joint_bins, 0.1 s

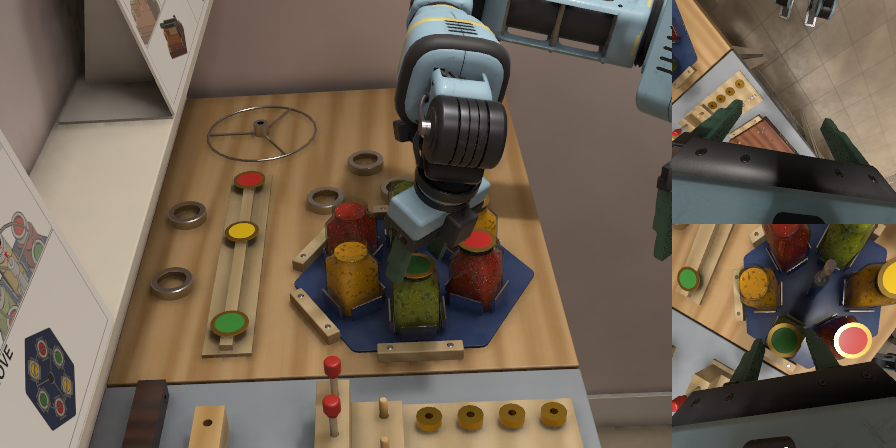R joints -39 119 69 115 86 -100 -40, 459 -382 101, 1 -34 -94, -100 0 -1, 57. L joints 143 7 -85 88 -66 98 -96, 431 -32 252, 0 0 -100, 0 100 0, 110. Torso joints 389. Base. Camera 1119 285 805, -52 -64 -57, -74 66 -6

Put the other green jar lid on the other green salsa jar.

129 128 129 121 132 128 130 141 128 128 128 128 128 128 128 255 128 128 128 128
